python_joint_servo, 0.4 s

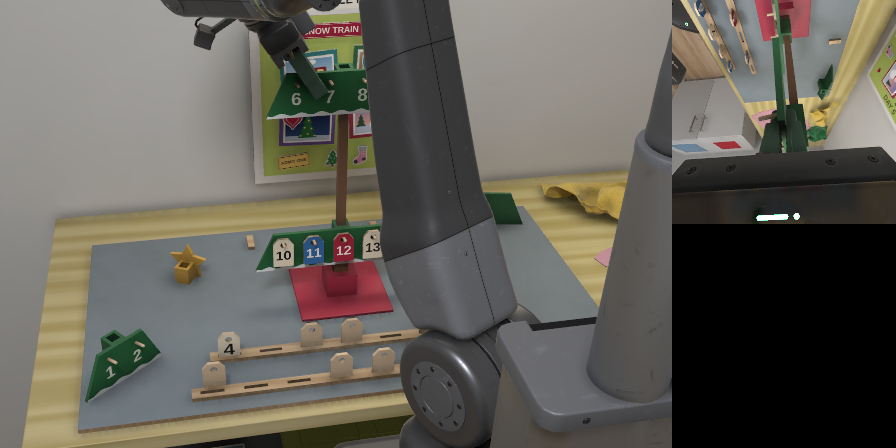R joints -28 30 73 -28 93 -59, 544 79 372, 0 -53 -85, 100 0 0, 5. Torso joints 504. Base. Camera -545 274 838, 83 -17 -53, -19 -98 1
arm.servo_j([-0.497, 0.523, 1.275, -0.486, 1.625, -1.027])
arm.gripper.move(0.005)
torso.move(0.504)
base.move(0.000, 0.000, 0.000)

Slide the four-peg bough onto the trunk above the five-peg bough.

arm.servo_j([-0.497, 0.589, 1.401, -0.489, 1.456, -0.937])
arm.gripper.move(0.000)
